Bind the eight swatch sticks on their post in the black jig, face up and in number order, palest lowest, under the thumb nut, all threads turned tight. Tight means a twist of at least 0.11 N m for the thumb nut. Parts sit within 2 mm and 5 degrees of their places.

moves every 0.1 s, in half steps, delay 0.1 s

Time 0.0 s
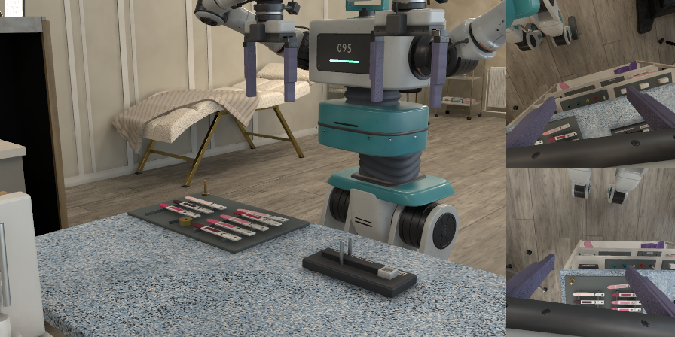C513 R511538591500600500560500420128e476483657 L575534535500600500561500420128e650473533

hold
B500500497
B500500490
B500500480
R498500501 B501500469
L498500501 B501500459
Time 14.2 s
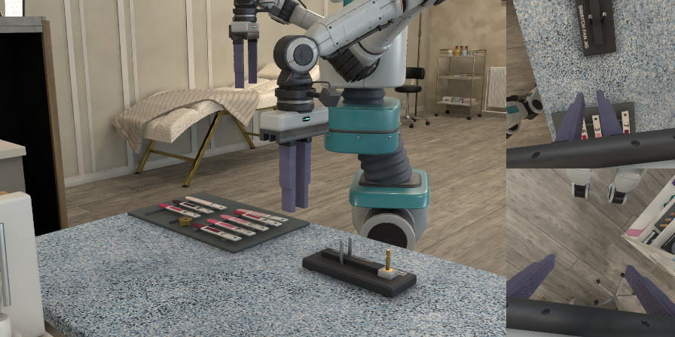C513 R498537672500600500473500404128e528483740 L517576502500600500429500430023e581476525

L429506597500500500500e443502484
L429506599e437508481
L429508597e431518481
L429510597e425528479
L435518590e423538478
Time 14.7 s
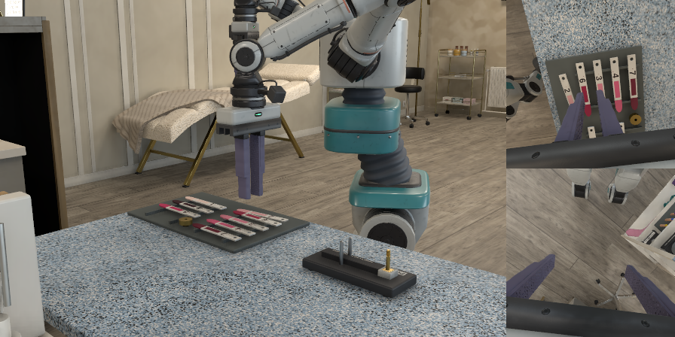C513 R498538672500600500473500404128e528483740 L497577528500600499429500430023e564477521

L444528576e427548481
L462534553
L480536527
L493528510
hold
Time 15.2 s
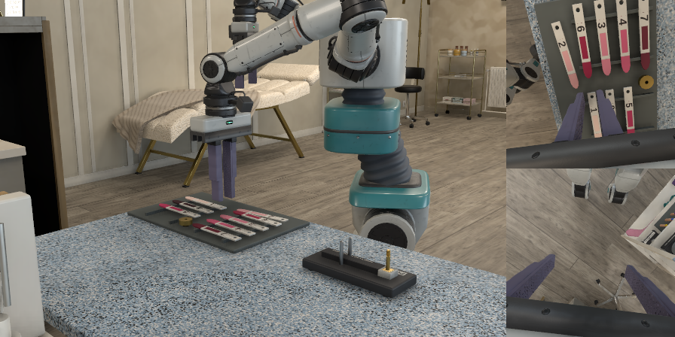C513 R497538672500600500473500404128e528483740 L485585546500600499429500430023e547488516

L500502500
hold
hold
L496506500500498500500
L494512500
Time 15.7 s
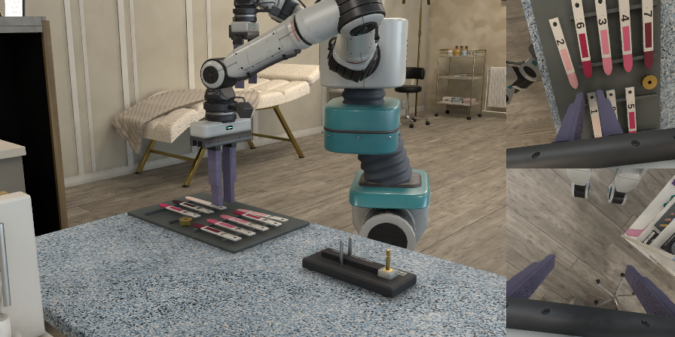C513 R498538672500600500473500404128e528483740 L485587546500600500429500430023e547489516

L496516500
L498514500
L500508500
hold
hold
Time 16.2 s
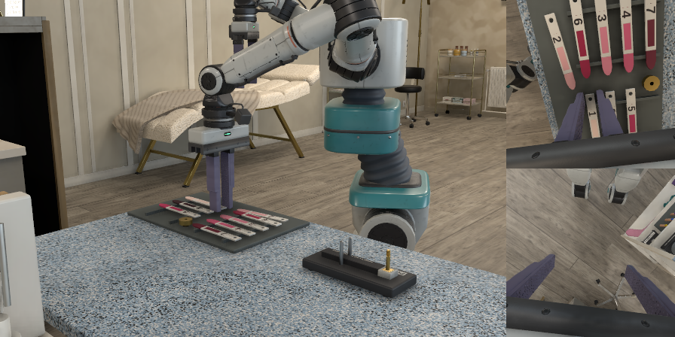C513 R498538672500600500473500404128e528483740 L484590546500600500430500429023e545491516

L500500500500500500489
hold
hold
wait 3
L500494500
L502468498
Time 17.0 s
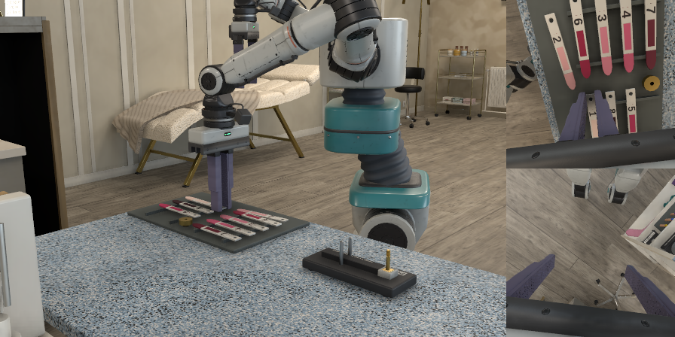C513 R498538672500600500473500404128e528483740 L484590546500600500430500429016e545491516

L507440492
L527430466
L551436432
L569458409
L578484399e591470521
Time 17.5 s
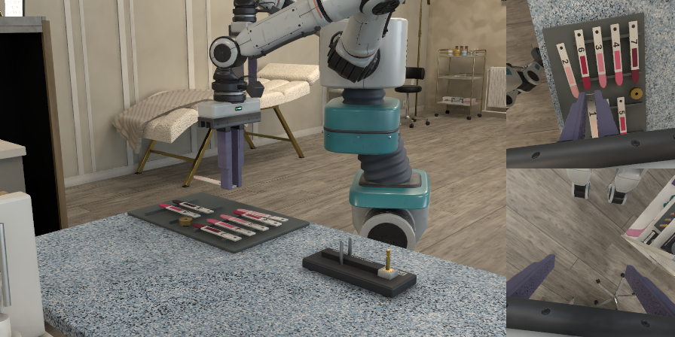C513 R498538672500600500473500404128e528483740 L492575536500600500430500429016e557480519

L578498393e581486518
L580500394e569494519
L580500394e561500516
L580500394
L578500393500502504500
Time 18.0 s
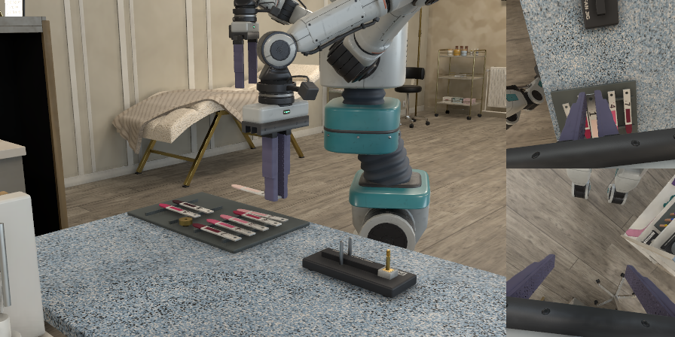C513 R498537672500600500473500404128e528483740 L513574507499600501430500429016e579476524

L578500393499502508500
L576500393497500510500e552532508
L576500395497500512500
L576500393499500512500
L576502395499500510500
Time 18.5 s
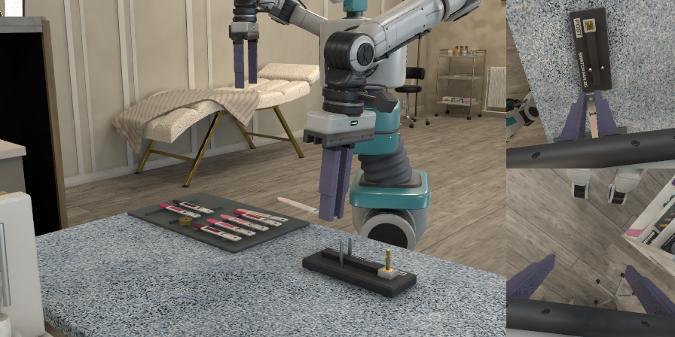C513 R498538672500600500473500404128e528483740 L534574478490599501430494429016e593483526

L569506403497500508500
L558508416498500506500
L540514441498502504500
L523518464498502502500e497534488
L509512483e500520494
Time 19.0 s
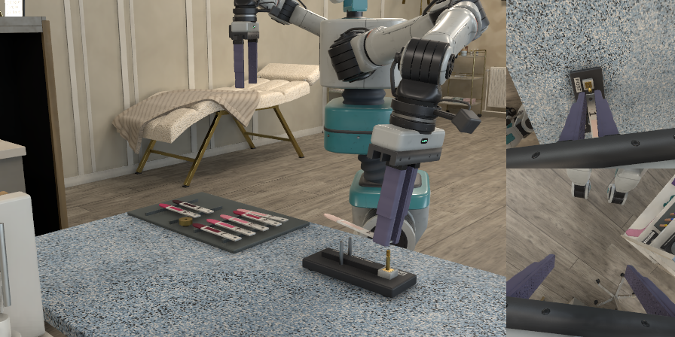C513 R498538672500600500473500404128e528483740 L550577457483599501430489430016e594494523

Le500506498
hold
hold
L500506500500498502500
L500510500
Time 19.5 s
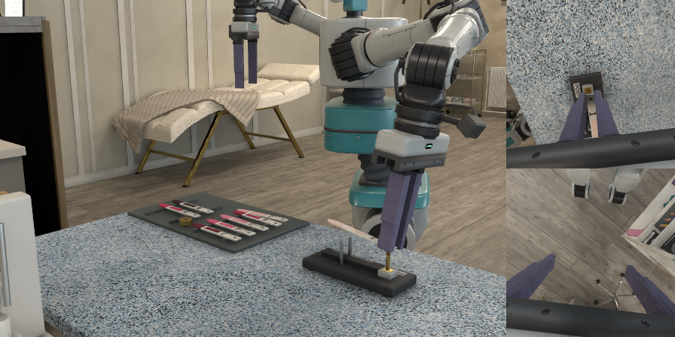C513 R498538672500600500473500404128e528483740 L551578455483599500430488430016e594497522

L500512502500496502500
L502512502
L502516500
L500518500500500498500
L498522500501500488500
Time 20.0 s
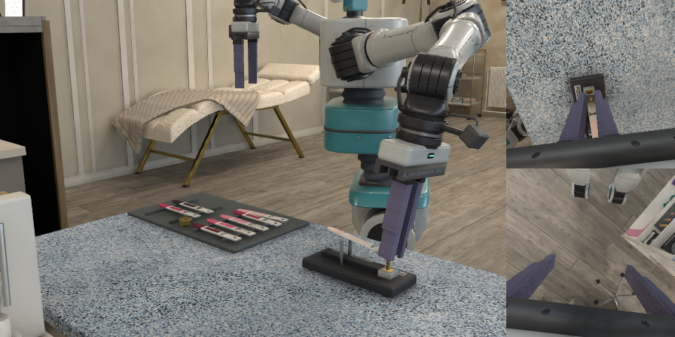C513 R498538672500600500473500404128e528483740 L551581456482598500432488428016e595498522

L498522500500502478500
L498518500500504476500
L500514500499502480500
hold
L500502500500500498500
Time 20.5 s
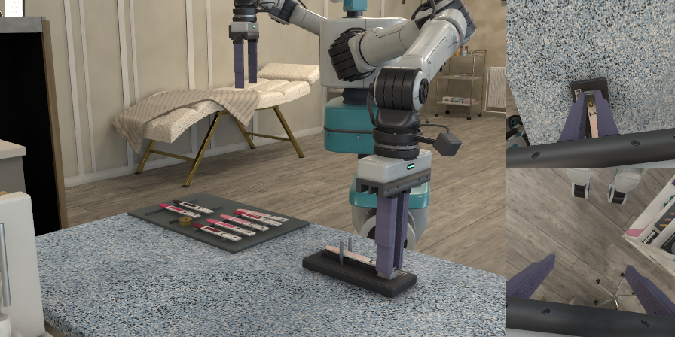C513 R498538672500600500473500404128e528483740 L551586456499600500430499429016e587497518

hold
hold
L500500500500500500510
L500500500500500500507
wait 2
L498492500
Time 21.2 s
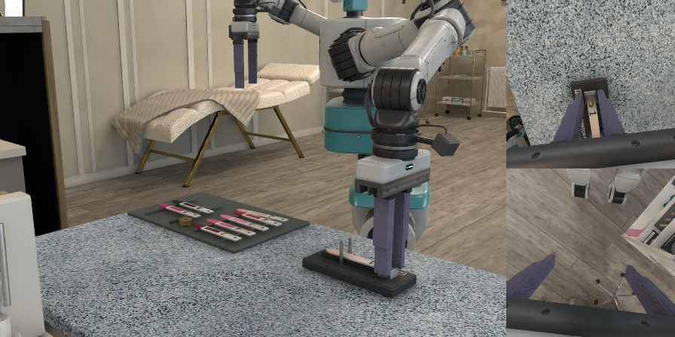C513 R498538672500600500473500404128e528483740 L551586456499600500429500429026e586496518

L498476500
L500462500
L502456500
L493458516
L481466541
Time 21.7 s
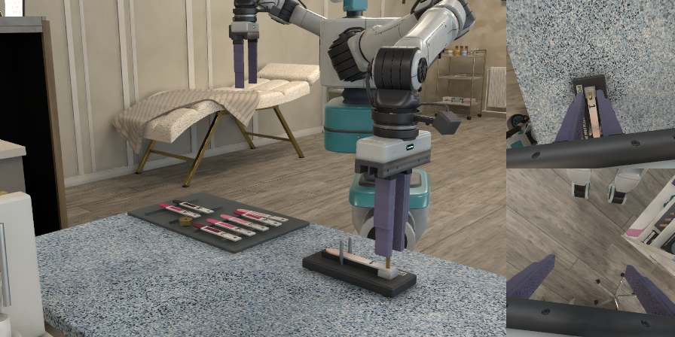C513 R498538672500600500473500404128e528483740 L551578456499600500429499429023e587493519

L467478568500498500500
L455492591502496500500e524464528
L450504605502496500500e520468526
L448508608502496500500e512468523
L448508609502496500500e503468518
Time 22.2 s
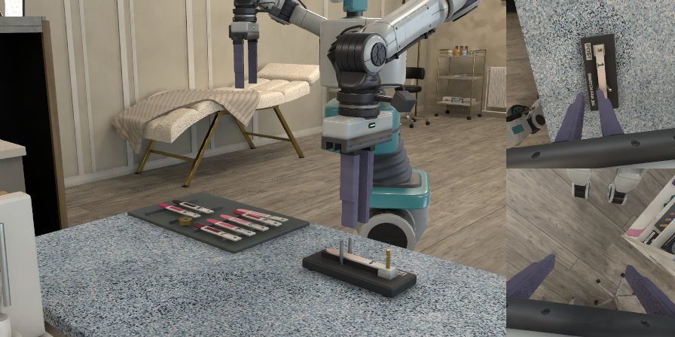C513 R498538672500600500473500404128e528483740 L540575478500600500431500427023e592483526

L448508608502494500500e495472514
L448508608502494500500e487474509
L448508608502494500500e482476505
L448510608e472480498
L448514608502496500500e465486491
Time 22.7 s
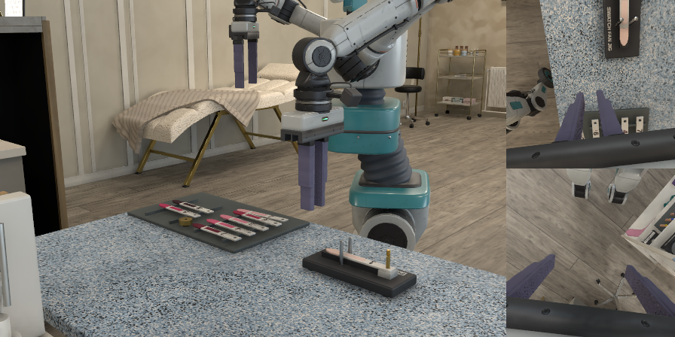C513 R498537672500600500473500404128e528483740 L526577508500600500435500424023e589475529

L453524597502494500500
L460536579
L474542554
L488542527502498502500
L495530508
